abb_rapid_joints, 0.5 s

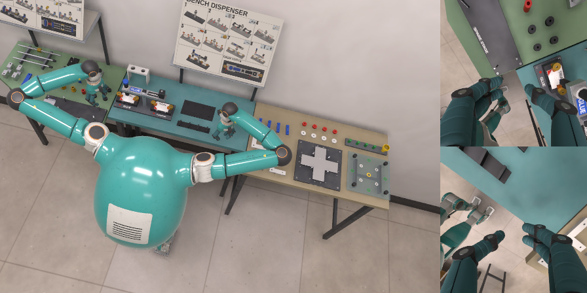R joints 91 100 -50 138 -74 89 -66, 353 -280 901, -1 0 -100, 64 -77 0, 29, tips 0 -23 146, 12 22 147, -12 22 147. L joints 118 114 -70 135 -67 92 24, 347 336 962, 4 0 -100, 90 -43 4, 36, tips 0 27 146, 12 -26 147, -12 -26 146. Torso joints 371. Base. Camera -586 -262 2462, 49 -1 -87, 22 -97 13
T_ROB_R: MoveAbsJ [90.9,99.6,-49.7,137.8,-74.0,89.0,-66.3], vmax, fine, tool0;
T_ROB_R: g_MoveTo 28.6;
T_ROB_R: Set_thumb [0.0,-23.5,145.5];
T_ROB_R: Set_index [11.5,22.3,147.0];
T_ROB_R: Set_middle [-11.5,22.2,147.0];
T_ROB_L: MoveAbsJ [117.6,114.2,-70.3,135.0,-67.0,91.6,23.9], vmax, fine, tool0;
T_ROB_L: g_MoveTo 36.1;
T_ROB_L: Set_thumb [0.0,27.2,145.7];
T_ROB_L: Set_index [11.5,-26.4,147.0];
T_ROB_L: Set_middle [-11.5,-25.5,146.2];
Set_torso [371.3];
Set_base [0.0,0.0,0.0];

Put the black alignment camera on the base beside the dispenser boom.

T_ROB_R: MoveAbsJ [90.9,99.5,-49.8,137.8,-74.1,89.2,-66.2], vmax, fine, tool0;
T_ROB_R: g_MoveTo 28.5;
T_ROB_R: Set_thumb [0.0,-23.2,145.5];
T_ROB_R: Set_index [11.5,22.9,146.3];
T_ROB_R: Set_middle [-11.5,23.0,146.4];
T_ROB_L: MoveAbsJ [118.7,127.2,-77.7,132.8,-68.1,92.3,23.3], vmax, fine, tool0;
T_ROB_L: Set_thumb [0.0,26.5,145.7];
T_ROB_L: Set_index [11.5,-26.9,146.9];
T_ROB_L: Set_middle [-11.5,-25.3,146.2];
Set_base [0.0,0.2,0.0];
